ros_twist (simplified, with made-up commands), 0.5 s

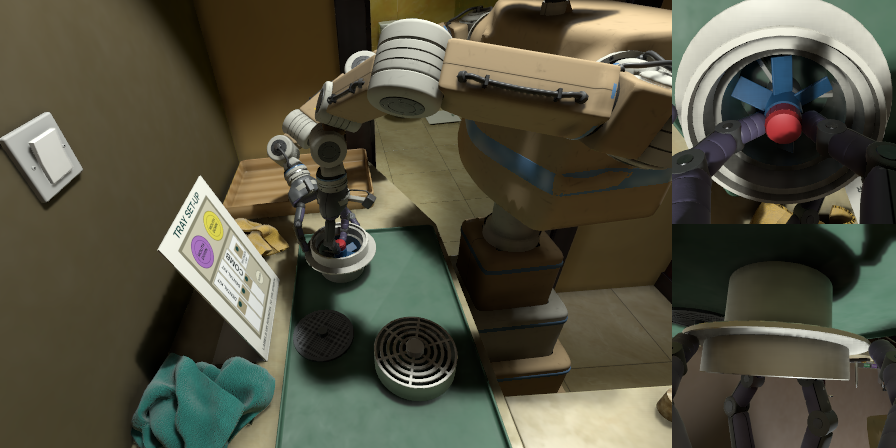R 438 12 72, -39 70 -60, -86 -50 -1, 121, tips 0 -69 146, 0 69 147. L 418 57 79, 0 0 -100, 40 91 0, 20, tips 0 19 145, 0 -18 146. Base. Camera 408 677 597, 2 -80 -60, -99 5 -10

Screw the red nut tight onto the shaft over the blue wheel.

right_twist: {linear: {x: 0.000, y: 0.000, z: 0.000}, angular: {x: 0.00, y: 0.00, z: 0.00}}
right_gripper: {position: 0.121}
right_thumb: {thumb_x: 0.000, thumb_y: 0.000, thumb_z: 0.000}
right_index: {index_x: 0.000, index_y: 0.000, index_z: 0.000}
left_twist: {linear: {x: 0.006, y: 0.000, z: -0.001}, angular: {x: 0.01, y: 0.00, z: -2.12}}
left_gripper: {position: 0.006}
left_thumb: {thumb_x: 0.000, thumb_y: 0.000, thumb_z: 0.000}
left_index: {index_x: 0.000, index_y: 0.000, index_z: 0.000}
cmd_vel: {linear: {x: 0.000, y: 0.000}, angular: {z: 0.000}}
